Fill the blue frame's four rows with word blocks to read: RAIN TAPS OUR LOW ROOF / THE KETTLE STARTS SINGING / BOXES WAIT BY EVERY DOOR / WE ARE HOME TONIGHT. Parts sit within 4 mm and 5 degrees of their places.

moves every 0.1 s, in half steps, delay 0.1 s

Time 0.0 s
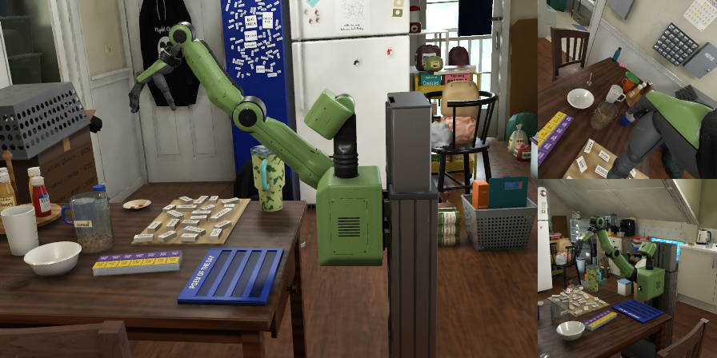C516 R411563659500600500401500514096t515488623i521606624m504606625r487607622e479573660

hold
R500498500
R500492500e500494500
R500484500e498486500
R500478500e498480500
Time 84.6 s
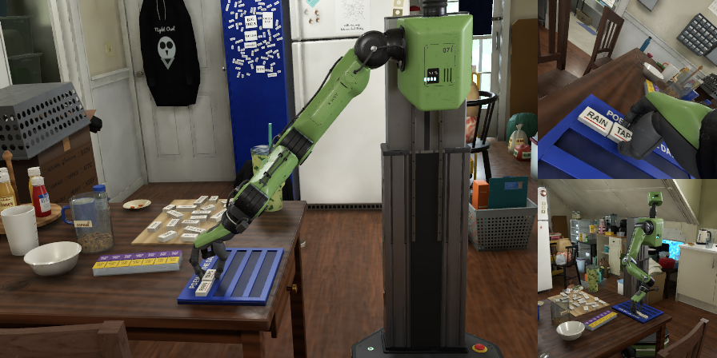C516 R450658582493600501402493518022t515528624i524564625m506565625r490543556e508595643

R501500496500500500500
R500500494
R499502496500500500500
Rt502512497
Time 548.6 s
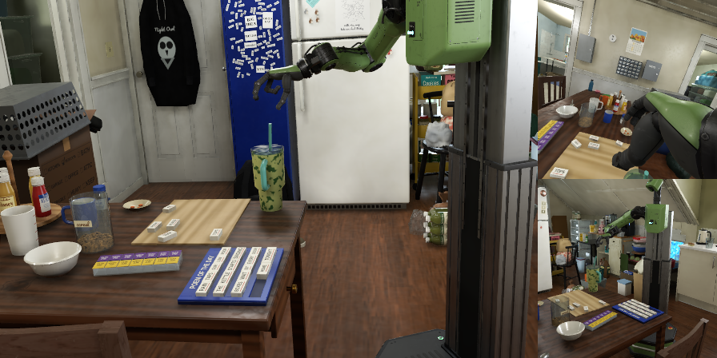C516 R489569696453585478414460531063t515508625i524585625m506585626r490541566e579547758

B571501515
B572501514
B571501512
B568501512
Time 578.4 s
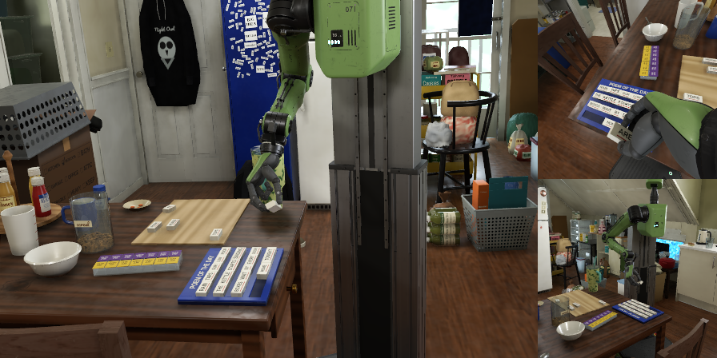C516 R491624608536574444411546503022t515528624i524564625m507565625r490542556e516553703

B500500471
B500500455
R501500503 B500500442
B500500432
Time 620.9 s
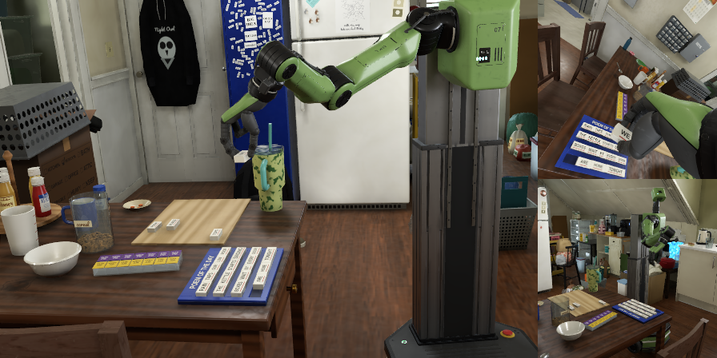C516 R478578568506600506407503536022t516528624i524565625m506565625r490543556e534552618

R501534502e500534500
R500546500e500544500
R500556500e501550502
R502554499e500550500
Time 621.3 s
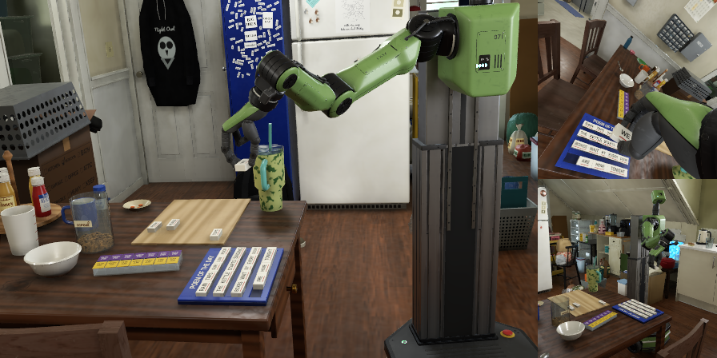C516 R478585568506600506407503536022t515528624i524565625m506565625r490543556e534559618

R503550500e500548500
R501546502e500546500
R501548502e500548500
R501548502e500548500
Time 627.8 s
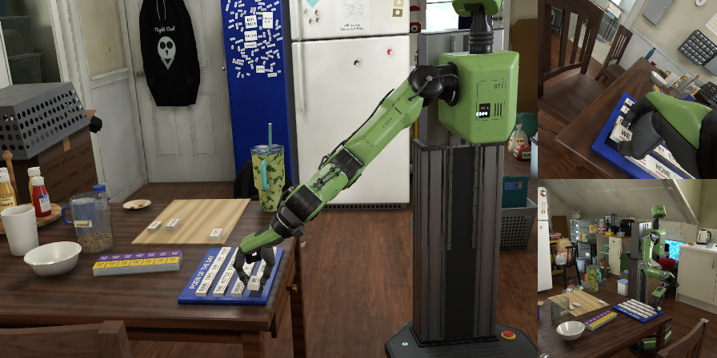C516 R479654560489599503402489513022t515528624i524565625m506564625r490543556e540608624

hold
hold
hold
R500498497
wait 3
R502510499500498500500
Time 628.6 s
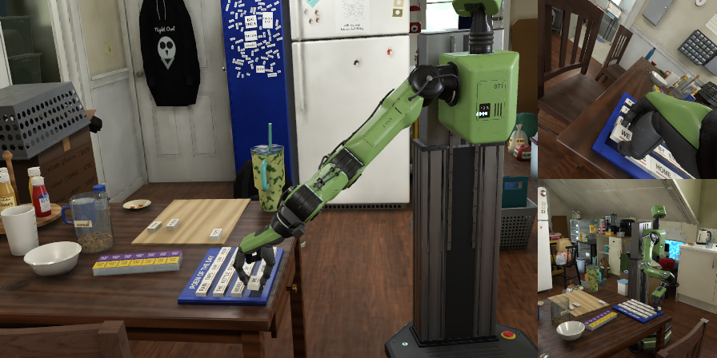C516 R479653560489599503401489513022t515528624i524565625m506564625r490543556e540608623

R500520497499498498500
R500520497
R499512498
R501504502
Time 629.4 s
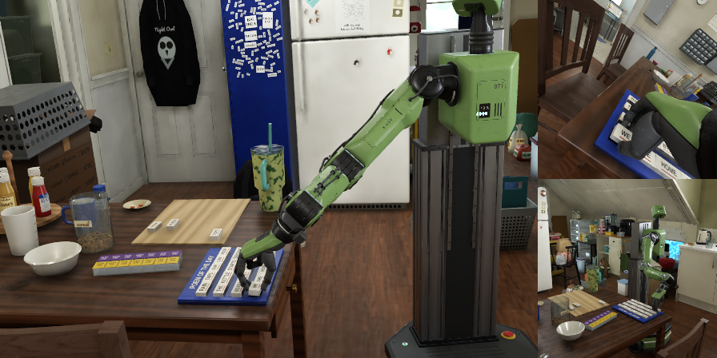C516 R479657560489599502401489512022t515528624i524565625m506564625r490543556e540609624

R501504502
R500506500
hold
R500502500
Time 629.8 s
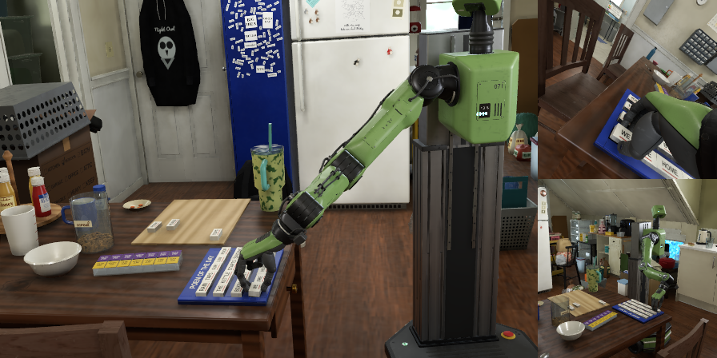C516 R479658560489599502401489512022t515528624i524565625m506564625r490543556e540610624

hold
R503502500
R504502499
hold
hold
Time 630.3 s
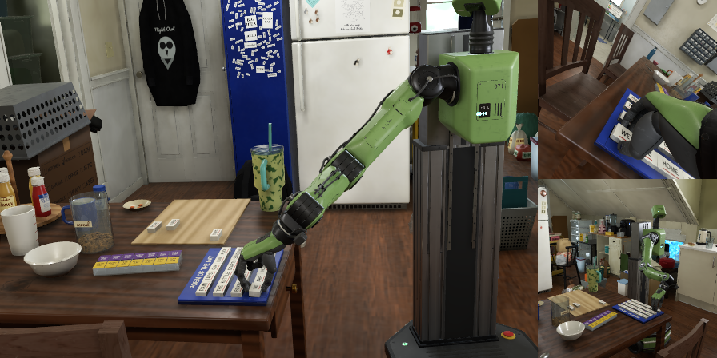C516 R479658560489599502401489512022t515528624i524565625m506564625r490543556e540610624

R502502499
hold
R500502500502500499500
R500502500
R500502500500500500500
Rt502511498
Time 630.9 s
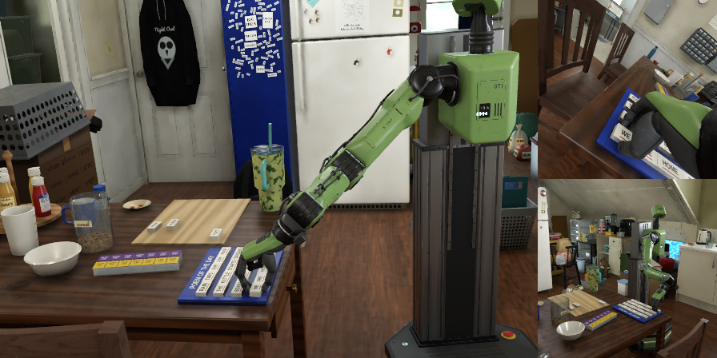C516 R479658560490599503401490512021t515528624i524565625m506565625r490543556e541609624

hold
Rt502508498i499496499m500495498
Rt500503499i500499499m500498499
R500500500t500499500i500501500m500501500
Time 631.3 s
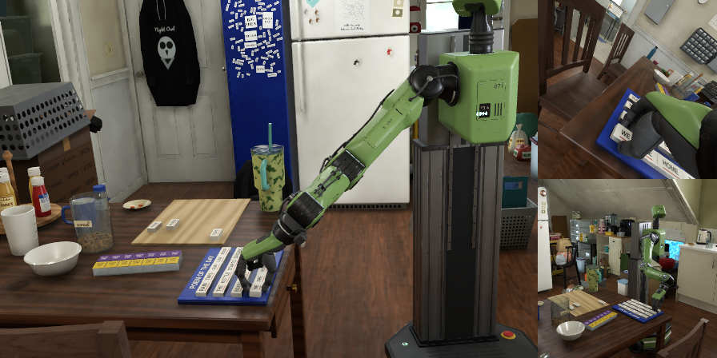C516 R479658560490599502401490512022t515528624i524565625m506565625r490543556e541610624

Rt500498500i500502500m500502500
Rt500497500i500502500m500502500
hold
Ri500501500
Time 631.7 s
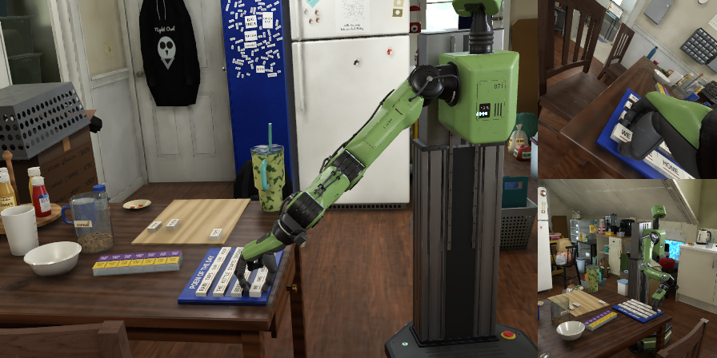C516 R479658560490599502401490512026t515527624i524568625m506568625r490543556e541610624

Rt500498500i500499500
Rt500498500i500499500
Rt500498500
Rt500498500
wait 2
R501496502t500499501
R501490502
R500478500501500502500i500501500m500501500r500499502
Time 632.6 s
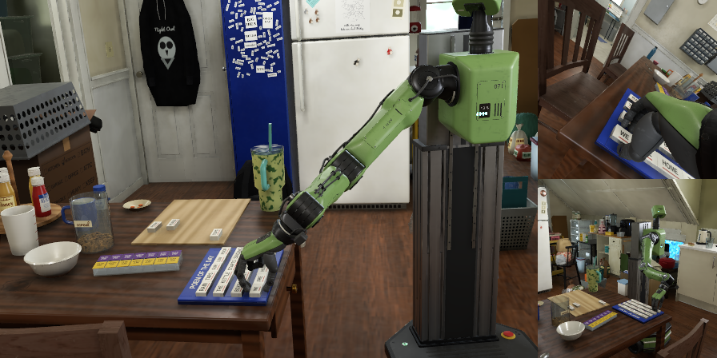C516 R480658560490599503401489512029t514524624i524567625m506568625r490543556e541610624

R500468500t501501500r500499505
R502456499504500502500i500501501m500501500r500499505
R500448500506500501500i500501501m500501500r500499506
R485436506513494501500r500499505
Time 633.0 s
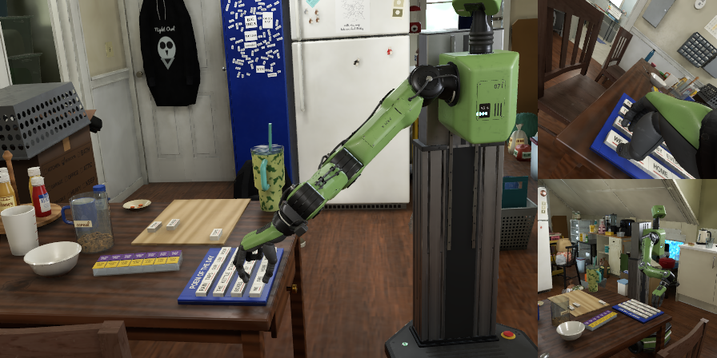C516 R479651560488599504401488512030t515524625i524569625m506569625r490541561e539608624

R469432515522488499500
R460444524528482495500i499500500
R458460528529480492500
R458472530530478491500r500500501
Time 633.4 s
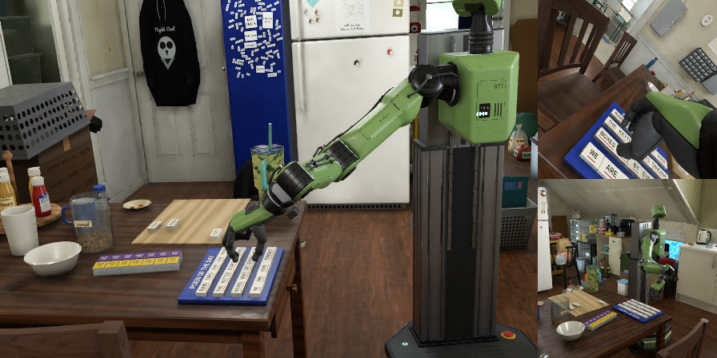C516 R473639564489598519401489501030t515524624i524569626m506569625r490541565e536602622

R457478533529478492500
R458482538527478490500
R461486538528478487500
R462488540528478487500
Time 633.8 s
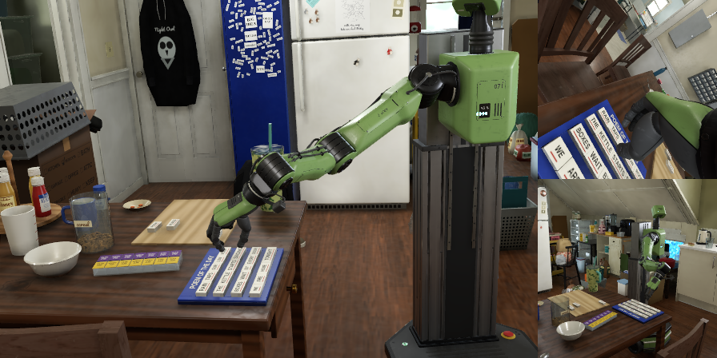C516 R465634572492593537401497485030t515524624i523569626m506569625r490541566e534596620

R466490542528478487500
R467490543525478487500
R468492545524478485500
R468496545524476485500
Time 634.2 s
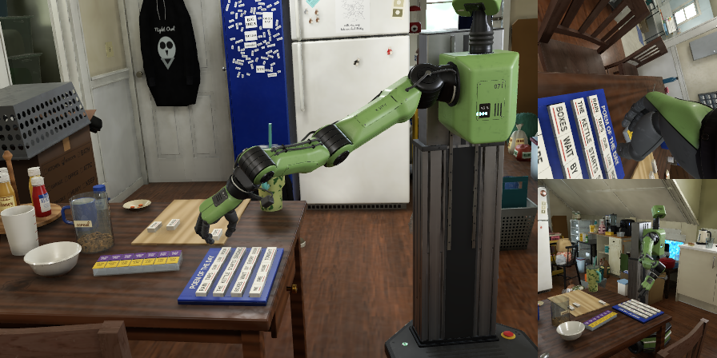C516 R457632581494585552405511470030t515524624i523569626m506569625r490541566e532590619

R471498545524476485500
R479498540519480486500
R487498529515486489500
R492498516508492494500
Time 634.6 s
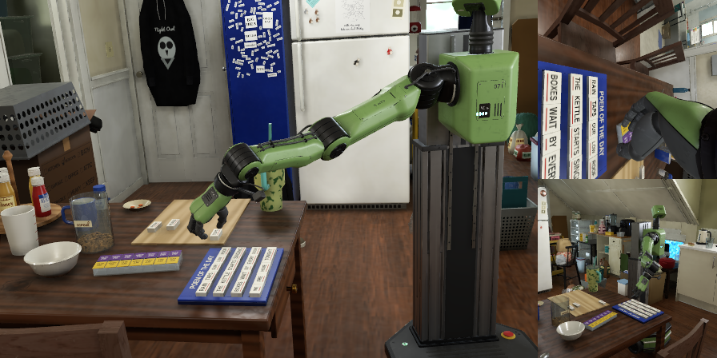C516 R452631590493576564413527458030t515524624i523569626m506569625r490541566e530585619

hold
R500500500
hold
hold
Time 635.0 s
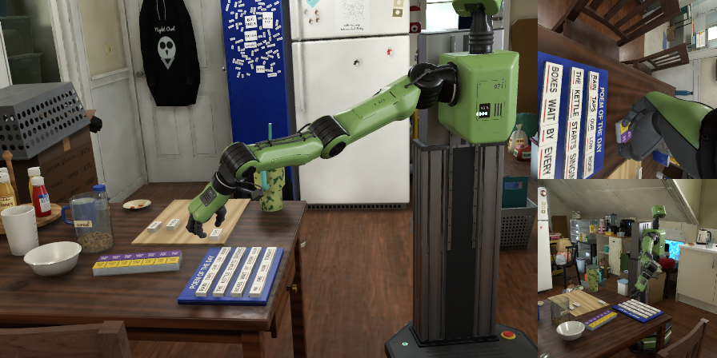C516 R451631591493575565414529458030t515524624i523569626m506569625r490541566e530584619

hold
hold
hold
hold
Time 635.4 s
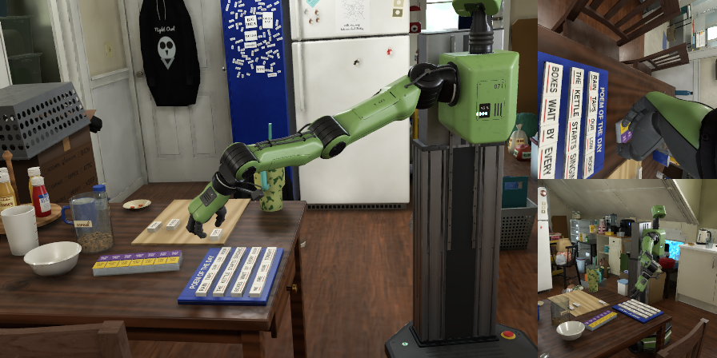C516 R451631591493575565414529458030t515524624i523569626m506569625r490541566e530584619

hold
hold
hold
hold
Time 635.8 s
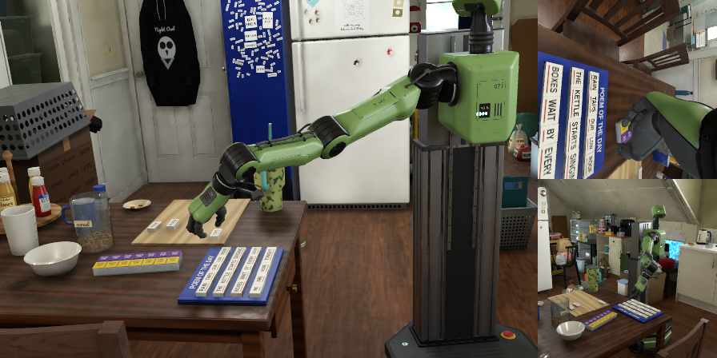C516 R451631591493575565414529458030t515524624i523569626m506569625r490541566e530584619

hold
hold
hold
hold
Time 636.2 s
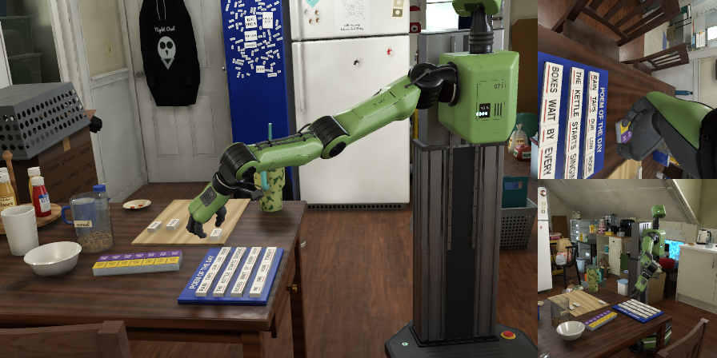C516 R451631591493575565414529458030t515524624i523569626m506569625r490541566e530584619

hold
hold
hold
hold
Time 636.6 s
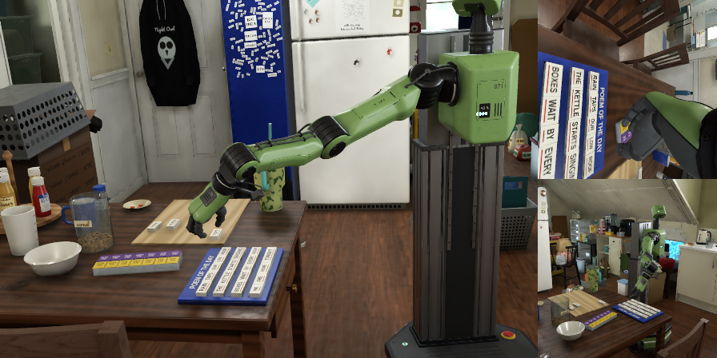C516 R451631591493575565414529458030t515524624i523569626m506569625r490541566e530584619

done
